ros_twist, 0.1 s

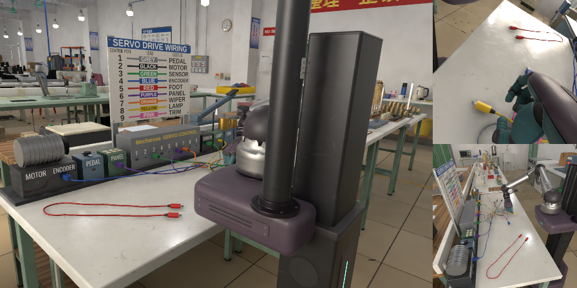R 302 -233 31, -18 1 -98, 8 100 0, 15, tips 17 26 106, 18 68 108, 7 44 74, -10 40 66, -22 40 59. Base. Camera -305 611 403, 63 -74 -25, -75 -66 4

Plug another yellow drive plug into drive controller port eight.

twist: {linear: {x: -0.090, y: 0.005, z: -0.065}, angular: {x: 0.01, y: 0.01, z: 0.26}}
gripper: {position: 0.014}
thumb: {thumb_x: 0.000, thumb_y: 0.000, thumb_z: 0.000}
index: {index_x: 0.000, index_y: 0.000, index_z: 0.000}
middle: {middle_x: 0.000, middle_y: 0.000, middle_z: 0.000}
ring: {ring_x: 0.000, ring_y: 0.000, ring_z: 0.000}
little: {little_x: 0.000, little_y: 0.000, little_z: 0.000}
cmd_vel: {linear: {x: 0.000, y: 0.000}, angular: {z: 0.00}}
